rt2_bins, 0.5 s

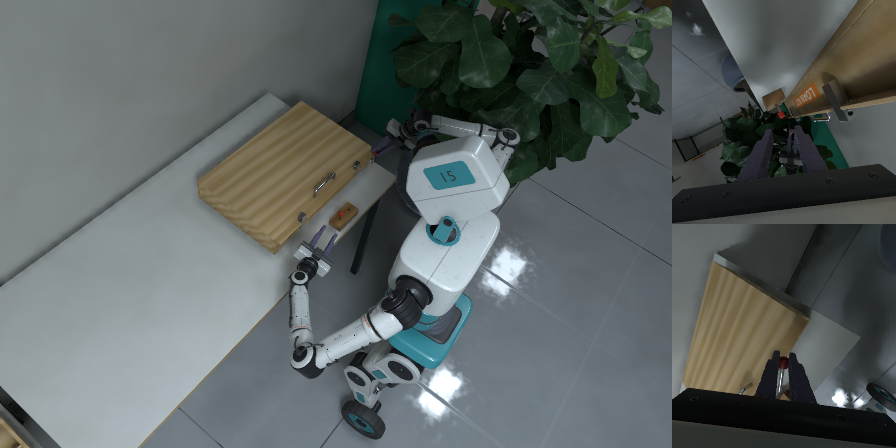R 481 -419 969, 48 14 -87, -82 -29 -50, 16. L 431 -26 899, 18 -97 -18, 94 11 33, 40. Base. Camera -17 987 2528, 22 -53 -82, -82 -55 13

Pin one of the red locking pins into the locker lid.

0 142 113 118 126 176 88 255 127 103 116 103 156 142 176 128 128 128
